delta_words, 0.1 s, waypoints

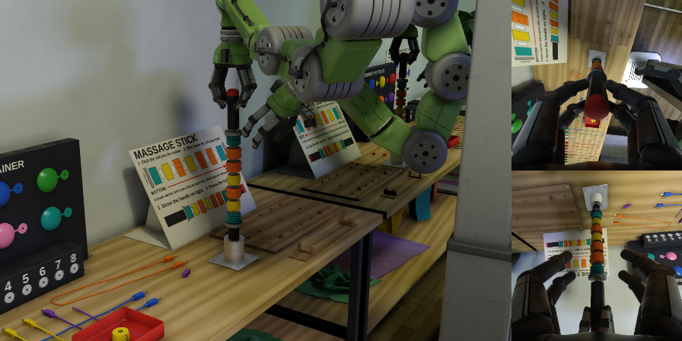R 20 335 1464, -48 78 39, -63 0 -78, 70, tips 18 -43 147, 18 43 147, -18 43 147, -18 -43 147. L -55 266 1524, 0 100 0, 90 0 -44, 21, tips 18 19 147, 18 -19 147, -18 -19 147, -18 19 147. Base. Camera 1414, 0 28 96, 100 0 0

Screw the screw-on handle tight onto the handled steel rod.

R right 0 tipaway 0 close 1t500500500i500500500m500500500r500501500 L up 1 near 1 ccw 3 close 1i500500499m500500500r500500500 B500500500
